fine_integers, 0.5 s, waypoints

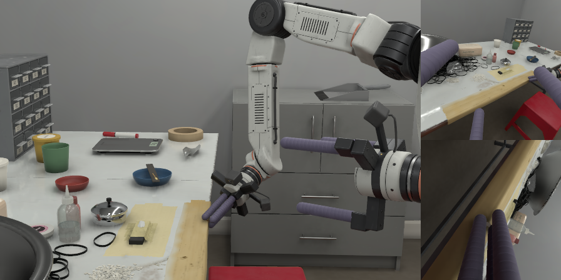R 479 -428 5, 83 36 -42, -17 89 43, 12. L 574 106 298, 42 -90 -7, -84 -42 34, 116. Camera 1077 820 544, -42 -88 -24, -90 43 0
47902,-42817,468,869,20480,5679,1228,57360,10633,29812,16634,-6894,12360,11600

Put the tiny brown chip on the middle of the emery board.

47986,-43015,2054,860,20482,5669,1150,57372,10624,29801,16626,-6897,12369,11600
